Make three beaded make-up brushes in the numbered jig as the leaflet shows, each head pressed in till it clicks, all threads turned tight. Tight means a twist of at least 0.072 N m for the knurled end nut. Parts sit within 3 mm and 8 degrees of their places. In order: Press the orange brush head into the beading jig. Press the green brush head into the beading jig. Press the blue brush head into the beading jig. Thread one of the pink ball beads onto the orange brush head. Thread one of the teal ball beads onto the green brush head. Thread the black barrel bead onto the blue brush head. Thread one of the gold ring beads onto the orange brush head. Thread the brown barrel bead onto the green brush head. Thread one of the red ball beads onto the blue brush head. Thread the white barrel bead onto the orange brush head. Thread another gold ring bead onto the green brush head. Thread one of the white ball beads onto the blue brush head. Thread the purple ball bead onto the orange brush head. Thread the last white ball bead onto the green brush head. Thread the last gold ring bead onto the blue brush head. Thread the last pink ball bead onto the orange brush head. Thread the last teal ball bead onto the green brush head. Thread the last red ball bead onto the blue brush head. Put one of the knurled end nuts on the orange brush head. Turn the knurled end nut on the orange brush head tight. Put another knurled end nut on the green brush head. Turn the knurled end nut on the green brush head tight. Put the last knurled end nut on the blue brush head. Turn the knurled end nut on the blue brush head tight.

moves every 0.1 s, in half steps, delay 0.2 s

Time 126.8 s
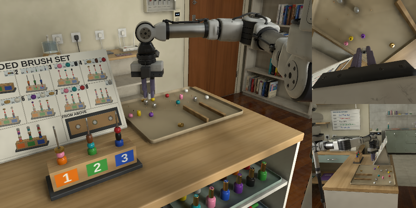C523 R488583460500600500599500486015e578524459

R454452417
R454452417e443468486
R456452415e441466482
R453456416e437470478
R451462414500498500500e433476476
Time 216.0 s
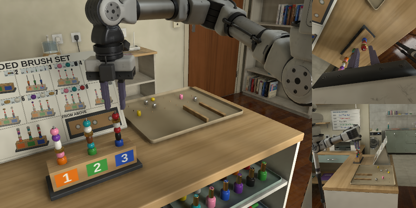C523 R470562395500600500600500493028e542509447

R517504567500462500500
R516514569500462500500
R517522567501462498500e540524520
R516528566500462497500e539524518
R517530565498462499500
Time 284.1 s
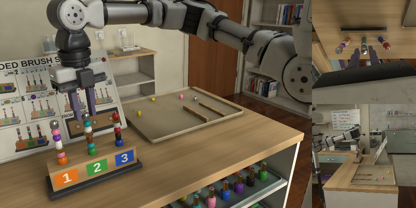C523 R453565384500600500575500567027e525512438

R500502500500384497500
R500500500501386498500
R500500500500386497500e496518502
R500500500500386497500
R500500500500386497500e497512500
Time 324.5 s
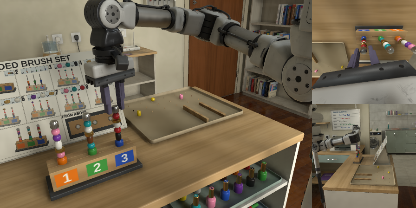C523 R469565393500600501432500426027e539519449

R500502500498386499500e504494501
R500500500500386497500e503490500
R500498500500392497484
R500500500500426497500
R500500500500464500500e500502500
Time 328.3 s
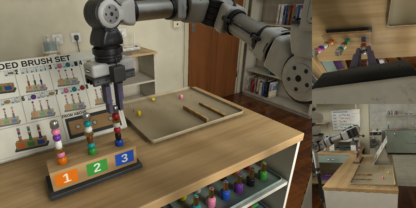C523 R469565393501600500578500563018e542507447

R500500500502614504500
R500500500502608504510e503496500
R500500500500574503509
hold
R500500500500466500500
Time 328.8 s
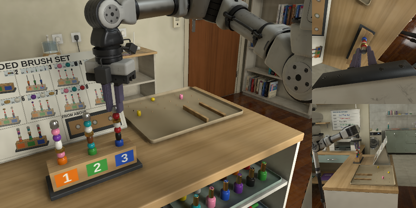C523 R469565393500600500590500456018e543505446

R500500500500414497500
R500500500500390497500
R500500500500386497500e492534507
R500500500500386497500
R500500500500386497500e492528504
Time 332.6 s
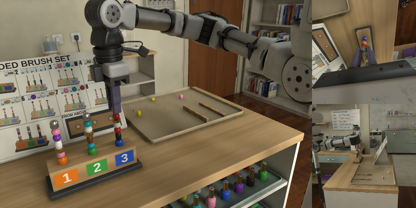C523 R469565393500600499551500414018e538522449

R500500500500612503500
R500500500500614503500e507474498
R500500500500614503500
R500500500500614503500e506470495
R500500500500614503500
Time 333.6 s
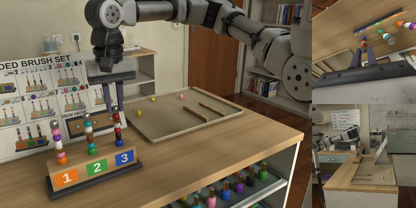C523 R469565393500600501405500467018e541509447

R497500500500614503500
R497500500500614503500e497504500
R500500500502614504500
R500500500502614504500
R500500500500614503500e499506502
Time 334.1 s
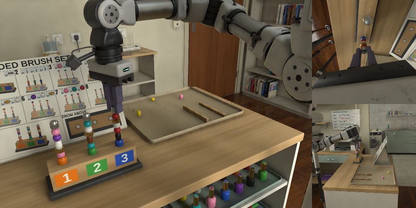C523 R469565393501600500424500565018e542507447

R500500500500614503500
R498500499500614503500e499506502
R500500500500616503500
R500500500500616503500e503496500
R499500502500614503500e499512504
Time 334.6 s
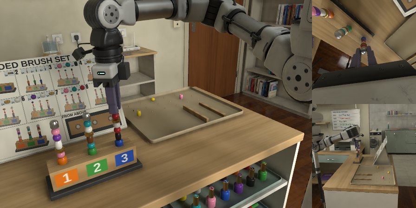C523 R469565393501600500527500596018e542507447

R500500500500614503500
R498500499500614503500e500502500
R500500500500614503500e502502501
R500500500500614503500
R500500500502614504500
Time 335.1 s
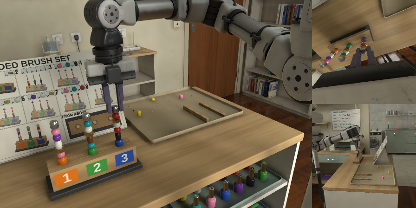C523 R469565393501600499593500536018e542507447

R500500500502608504510e508466489
R500500500500574503509
hold
R500500500500466500500
R500500500500414497500e491526508
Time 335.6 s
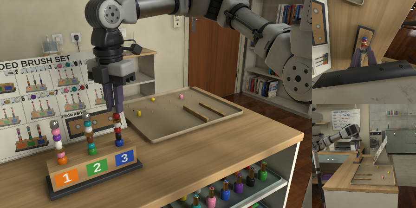C523 R469565393500600499584500445018e543502445

R500502500500390497500
R497500500500386497500e491532508
R500500500500386497500
R500500500500386497500e491530506
R500500500500386497500
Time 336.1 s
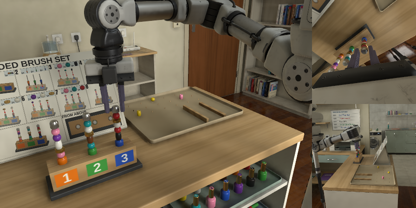C523 R469565393500600500598500522027e542509447

R500500500500386497500e492526504
R500500500500386497500
R500500500500386497500e493524502
R500500500500386497500
R500500500500386497500e496516502
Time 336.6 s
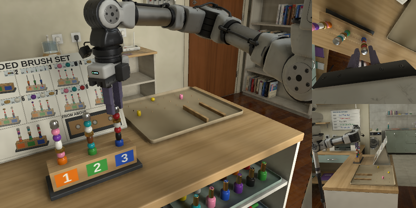C523 R469565393501600500531500595027e539517449

R500500500500386497500e503490500
R500500500500384497500e503490500
R500500500500384497500
R500500500500386497500e500502500
R500502500500386497500e504484498
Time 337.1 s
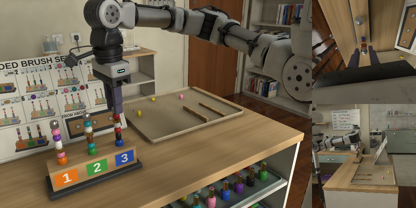C523 R469565393500600500442500581027e539519449

R500500500500386497500
R500500500500386497500e496516502
R499500502500386497500e504492501
R500500500500386497500e506484499
R501500498498386499500
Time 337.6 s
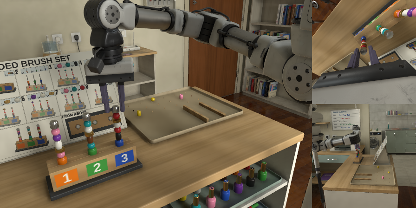C523 R469565393500600500402500481027e538520449

R500500500498386499500e498522503
R499500502500386497500e503492500
R500500500500386497500e501488498
R501500498500386497500e499506502
R500500500500384497500
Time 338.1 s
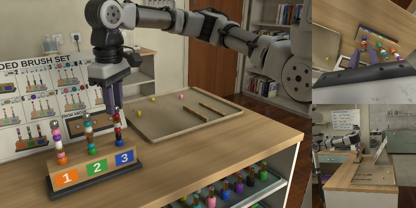C523 R469565393499600500457500410027e539520449

R500500500500392497480e494522501
R500500500498426499500
R500500500500464500500
R500500500500488500500
hold
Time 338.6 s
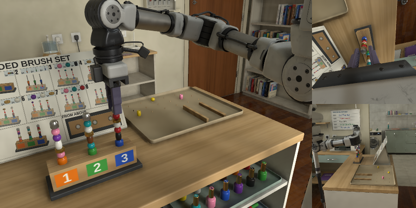C523 R469565393500600499549500413027e538523449

hold
hold
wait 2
R500500500500546500500e503488500
R500500500500592503500
R500500500500612503500e507472498
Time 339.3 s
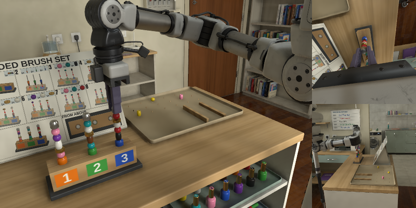C523 R469565393500600500548500413018e538524449

R500500500500614503500
R500500500500616503500e507472498
R500500500500616503500
R498500499500614503500e506470495
R497500500500614503500
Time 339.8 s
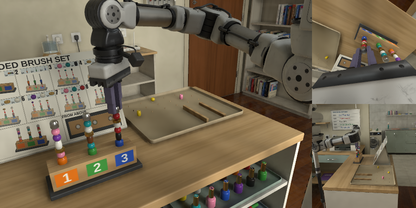C523 R469565393500600500460500408018e539518449

R499500502500614503500e508468493
R500500500500616503500
R500500500502616504500e508468493
R500500500502614504500
R500500500500614503500e501494498
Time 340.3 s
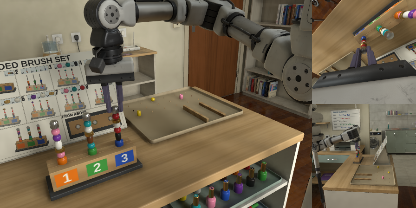C523 R469565393500600500401500488018e541510447

R497500500500614503500
R497500500502614504500e499504502
R500500500502616504500
R500500500502616504500
R500500500500614503500e500508503
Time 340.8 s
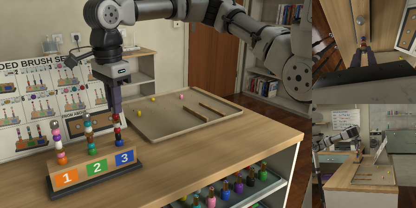C523 R469565393501600501448500585018e541507446

R497500500500614503500
R497500500502614504500e502500501
R500500500502616504500e500506503
R500500500500616503500
R500500500500614503500e502500501
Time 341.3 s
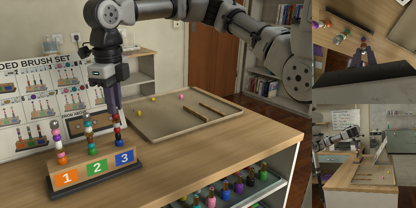C523 R469565393501600500547500588018e541507446

R500500500500610503500e502502501
R500500500500584503500
R500500500500558503500
R500500500500542503500
R498500499500538500500
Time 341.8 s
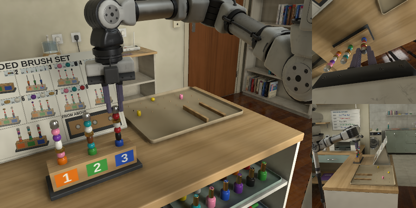C523 R469565393500600499598500519018e542507447

R498500499500538500500e497504500
R500500500500500500500e500500500
hold
hold
hold
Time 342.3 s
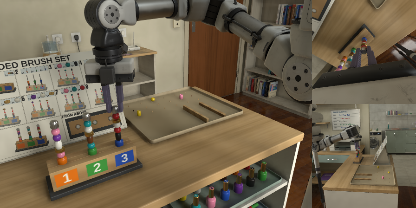C523 R469565393500600499600500500018e542506446

hold
R500500500500504500500
R500500500500522500500e499504502
R500500500500540500500e496518505
R500500500500532500500
hold
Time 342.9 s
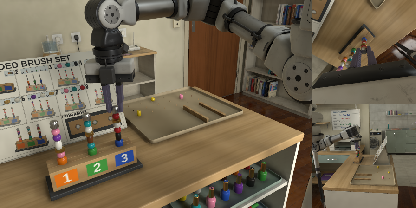C523 R469565393500600500600500494018e542506446

R500500500500504500500
hold
hold
R499500502500500500510
R497500500500500500509
hold
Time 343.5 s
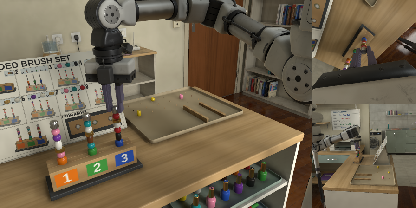C523 R470565393501600499598499480018e542508447

R500500500
hold
hold
hold
hold
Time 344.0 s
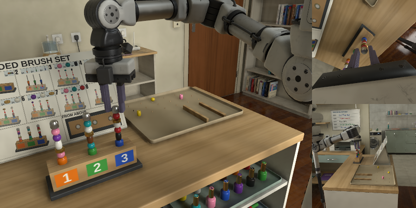C523 R469565393501600499598499480027e542508447

hold
R500486500
R500468500
R506442502
R518424506
R539422518
R556432529
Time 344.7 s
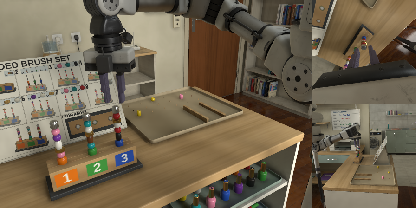C523 R470557394500600499598499480027e543505446

R564448535
R562462533
R547476524
R529486514
R514494505
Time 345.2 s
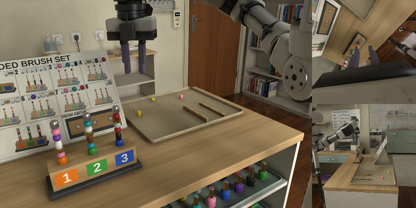C523 R483542401500600499598500480027e557500449

hold
R500500500
hold
hold
hold
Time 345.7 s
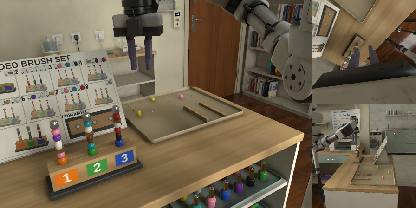C523 R487540403500600499598500480027e561500450

hold
hold
hold
hold
hold
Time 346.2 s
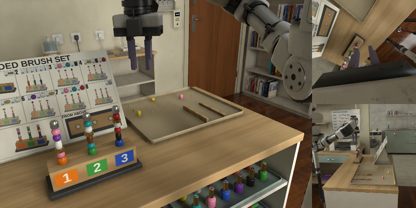C523 R487540403500600499598500480027e561500450

done
